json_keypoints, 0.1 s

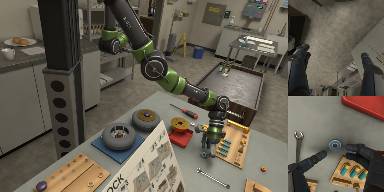R 597 -303 25, 0 0 -100, 17 99 0, 41, tips 0 -30 129, 12 29 131, -12 29 131. L 166 550 194, 4 13 -99, -98 17 -1, 126, tips 0 75 145, 12 -74 147, -12 -74 147. Base. Camera 207 -900 648, 9 86 -50, 99 -4 12
{"right": {"points": [596.6, -302.3, 145.4, 591.8, -333.0, 25.5, 602.1, -272.4, 25.3], "thumb": [0.0, -29.7, 129.4], "index": [11.5, 28.9, 130.8], "middle": [-11.5, 28.8, 130.8]}, "left": {"points": [161.9, 533.7, 312.4, 94.3, 562.3, 192.6, 238.2, 537.1, 194.4], "thumb": [0.0, 75.2, 145.4], "index": [11.5, -74.1, 146.5], "middle": [-11.5, -74.1, 146.5]}, "base": [0.0, 0.0, 0.000]}

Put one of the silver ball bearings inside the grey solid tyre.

{"right": {"points": [596.1, -304.3, 127.5, 591.9, -334.5, 7.4, 602.3, -273.8, 7.6], "thumb": [0.0, -30.7, 129.3], "index": [11.5, 29.5, 130.7], "middle": [-11.5, 29.4, 130.7]}, "left": {"points": [162.1, 533.6, 312.4, 94.5, 562.3, 192.6, 238.4, 537.1, 194.4]}, "base": [0.0, 0.1, 0.000]}
